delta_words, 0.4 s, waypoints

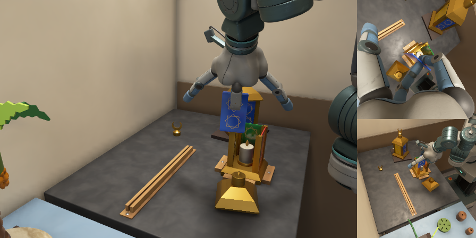R 134 204 624, 10 87 48, 97 1 -22, 160, tips 0 -113 147, 19 0 159, 0 112 147, 8 0 142. Base. Camera 414, 0 36 93, 100 -1 0

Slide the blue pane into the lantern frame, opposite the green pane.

R right 32 up 4 away 4 tipaway 1 cw 13i486500493m500500500r503500498 B500500500
